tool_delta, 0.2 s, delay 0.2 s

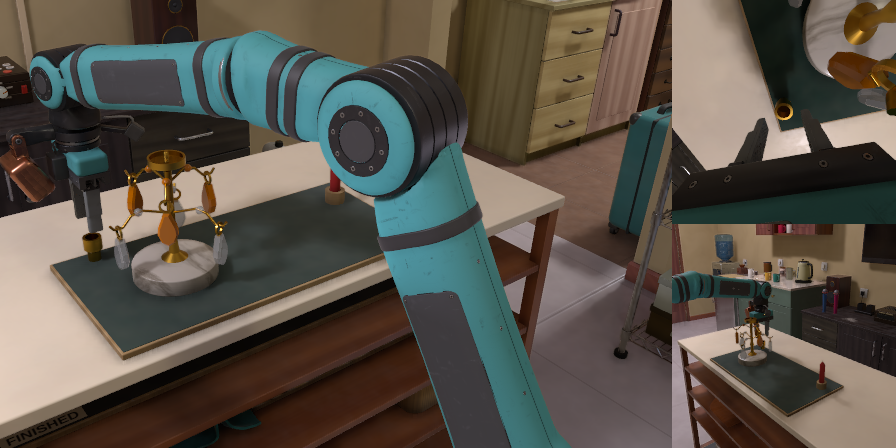R -372 527 1002, -1 100 0, 60 0 -80, 47. Camera 615, 1 47 88, 100 -3 0

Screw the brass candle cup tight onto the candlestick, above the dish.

R501501508500501499499
